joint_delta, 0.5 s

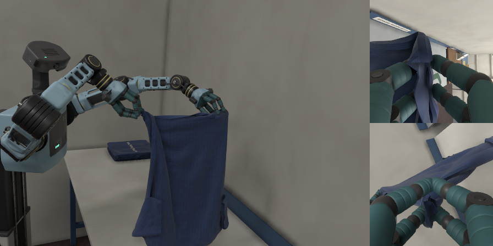R joints 137 48 -85 121 -88 91 81, 435 -128 1456, 75 6 -66, -66 14 -74, 0, tips 19 -4 131, 19 5 132, -19 7 131, -19 -9 133. L joints 117 10 -108 44 -52 33 -24, 749 -4 1450, 73 -57 -38, 15 -40 90, 0, tips 19 5 131, 19 -11 133, -19 -8 132, -19 5 131. Torso joints 861. Base. Camera 556 -1252 1750, 5 96 -27, 100 -2 9

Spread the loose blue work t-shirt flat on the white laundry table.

R500518496493514483303500t500526483i500461469m500462471r500541470 L510498472504533489491500t500472482i500542469m500539470r500464472 T501
